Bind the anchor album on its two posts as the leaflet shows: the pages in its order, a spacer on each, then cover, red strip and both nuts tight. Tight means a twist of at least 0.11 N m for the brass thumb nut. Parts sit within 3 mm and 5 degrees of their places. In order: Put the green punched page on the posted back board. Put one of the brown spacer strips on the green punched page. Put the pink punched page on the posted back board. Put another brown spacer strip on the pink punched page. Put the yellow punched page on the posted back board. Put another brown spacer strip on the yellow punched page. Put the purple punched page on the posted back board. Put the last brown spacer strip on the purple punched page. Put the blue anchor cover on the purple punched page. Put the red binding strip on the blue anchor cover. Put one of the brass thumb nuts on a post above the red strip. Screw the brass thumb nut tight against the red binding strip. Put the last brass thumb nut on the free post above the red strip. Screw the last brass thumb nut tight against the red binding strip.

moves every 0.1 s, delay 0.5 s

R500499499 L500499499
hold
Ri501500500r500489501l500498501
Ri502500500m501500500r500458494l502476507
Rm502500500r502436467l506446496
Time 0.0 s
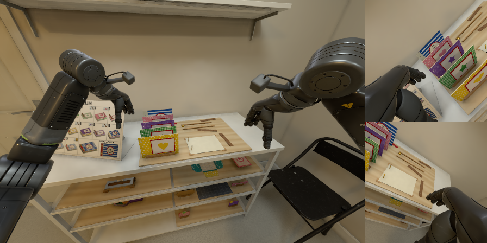C529 R561556326500600500502500600096t515488623i521606624m504606625r487607622l472604602e616557280 L445557356500600501497501400096t515512623i521394624m504394625r487393622l472396602e404565294 E501523

Rr503447447l507438468
Ri501500500r502475452l504460454
hold
Rl501500485
Rr500500498l501500497
Rl501500498
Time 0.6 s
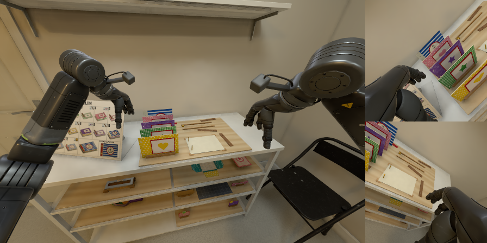C529 R561556326500600500502500600096t515488623i523605624m505606625r488565615l474579609e616557280 L445557356500600501497501400096t515512623i521394624m504394625r487393622l472396602e404565294 E501523

R498500498500500501500
R495501497499500504500l500500498
R492503496497500506500l500500498e502501498
R489504494496500509500e503501497
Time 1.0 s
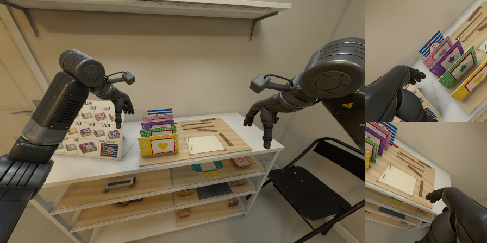C529 R561556326500600500502500600096t515488623i524605624m506606625r490540567l478539563e616557280 L445557356500600501497501400096t515512623i521394624m504394625r487393622l472396602e404565294 E501523

R486505493495501511500e504501496
R482507490493501514500e504503496
R479506488491502517500e504503496
R477506485488503519500e505504495
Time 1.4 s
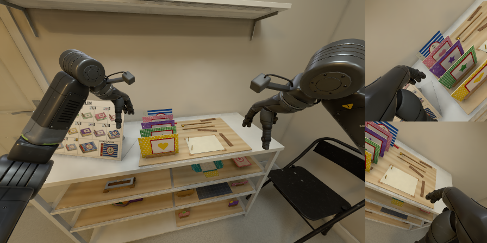C529 R559556326497600499502501600096t515488623i524605624m506606625r490540567l478539561e616557280 L445557356500600501497501400096t515512623i521394624m504394625r487393622l472396602e404565294 E501523

R475504483485504522500e506505494
R473501480483505524500e506504493
R472499477479506526500e507505492
R472494475476508527500e508506491
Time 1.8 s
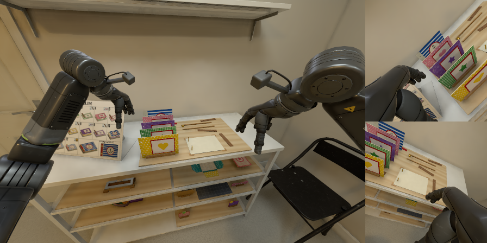C529 R552559323480598490502510599096t515488623i524605624m506606625r490540567l478539560e617558279 L445557356500600501497501400096t515512623i521394624m504394625r487393622l472396602e404565294 E501523

R473490475472510527500e508506491
R474484475467511528500e508505490
R477478475462512529500e508505489
R481473478458513528500e509505488
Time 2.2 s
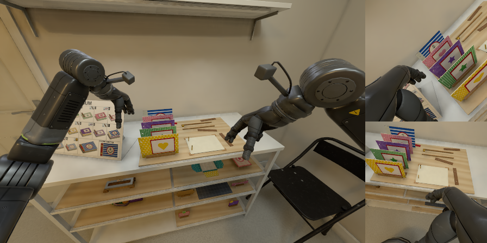C529 R540560315450582473502532595096t515488623i524605624m506606625r490540567l478539560e619559276 L445557356500600501497501400096t515512623i521394624m504394625r487393622l472396602e404565294 E501523

R485469483454514527500e509507488
R489464489449514527500e508506488
R495462496445513526500e508504487
R501463503442513524500e509505486
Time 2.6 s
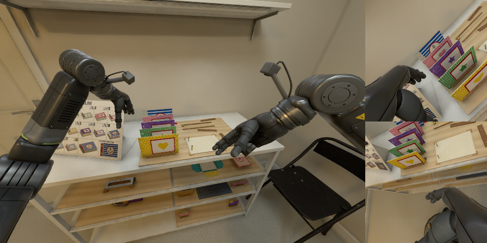C529 R527552303417534455492572568096t515488623i524605624m506606625r490540567l478539560e623562271 L445557356500600501497501400096t515512623i521394624m504394625r487393622l472396602e404565294 E501523

R506464511438511523500e508505487
R510466519437509524500e507506488
R513465527436508525500e506503489
R516467533436506526500e504502492
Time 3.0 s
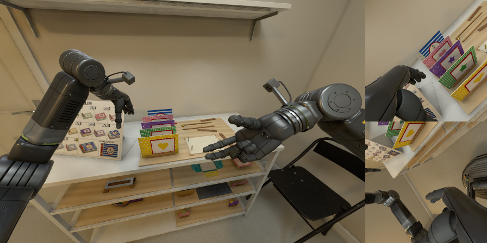C529 R522538299408479467472594519096t515488623i524605624m506606625r490540567l478539560e626563268 L445557356500600501497501400096t515512623i521394624m504394625r487393622l472396602e404565294 E501523

R518472539436505527500e502502495
R519481542436503528500e502502496
R521491543436502528500
R521502542436500528500
